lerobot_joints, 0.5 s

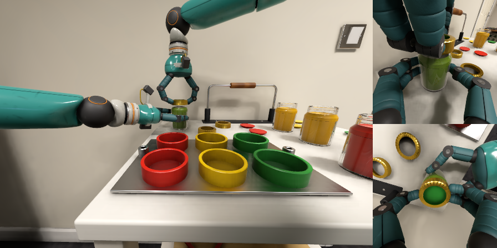R joints 132 55 -97 80 109 -81 -44, 600 -144 890, 2 -1 -100, -6 100 -1, 50, tips 0 -35 134, 12 31 131, -12 32 131. L joints 91 42 -73 90 132 0 29, 598 -139 845, 36 -92 -16, -93 -37 -1, 51, tips 0 34 145, 12 -35 146, -12 -34 146. Torso joints 355. Base. Camera 180 -29 927, 92 -31 -25, -32 -95 0
{"right_j1.pos": 132.0, "right_j2.pos": 55.2, "right_j3.pos": -97.4, "right_j4.pos": 79.8, "right_j5.pos": 109.2, "right_j6.pos": -81.4, "right_j7.pos": -44.0, "right_grip.pos": 39, "right_thumb_x.pos": 0.0, "right_thumb_y.pos": -34.9, "right_thumb_z.pos": 134.3, "right_index_x.pos": 11.5, "right_index_y.pos": 31.4, "right_index_z.pos": 131.1, "right_middle_x.pos": -11.5, "right_middle_y.pos": 32.1, "right_middle_z.pos": 131.4, "left_j1.pos": 90.9, "left_j2.pos": 41.9, "left_j3.pos": -72.6, "left_j4.pos": 90.0, "left_j5.pos": 131.7, "left_j6.pos": 0.0, "left_j7.pos": 28.7, "left_grip.pos": 40, "left_thumb_x.pos": 0.0, "left_thumb_y.pos": 33.6, "left_thumb_z.pos": 144.5, "left_index_x.pos": 11.5, "left_index_y.pos": -34.7, "left_index_z.pos": 146.4, "left_middle_x.pos": -11.5, "left_middle_y.pos": -34.5, "left_middle_z.pos": 146.4, "t1.pos": 355.5, "forward.pos": 0.0, "left.pos": 0.0, "turn_left.pos": 0.0}

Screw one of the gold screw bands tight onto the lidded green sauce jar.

{"right_j1.pos": 135.9, "right_j2.pos": 53.3, "right_j3.pos": -105.1, "right_j4.pos": 77.8, "right_j5.pos": 114.6, "right_j6.pos": -78.8, "right_j7.pos": 20.0, "right_grip.pos": 28, "right_thumb_x.pos": 0.0, "right_thumb_y.pos": -23.7, "right_thumb_z.pos": 131.0, "right_index_x.pos": 11.5, "right_index_y.pos": 23.7, "right_index_z.pos": 129.6, "right_middle_x.pos": -11.5, "right_middle_y.pos": 24.4, "right_middle_z.pos": 129.9, "left_j1.pos": 91.0, "left_j2.pos": 42.0, "left_j3.pos": -72.7, "left_j4.pos": 90.2, "left_j5.pos": 131.8, "left_j6.pos": 0.2, "left_j7.pos": 28.8, "left_grip.pos": 29, "left_thumb_x.pos": 0.0, "left_thumb_y.pos": -8.4, "left_thumb_z.pos": 126.5, "left_index_x.pos": 11.5, "left_index_y.pos": 3.3, "left_index_z.pos": 131.6, "left_middle_x.pos": -11.5, "left_middle_y.pos": 2.0, "left_middle_z.pos": 133.7, "t1.pos": 355.2, "forward.pos": 0.2, "left.pos": 0.0, "turn_left.pos": 0.0}
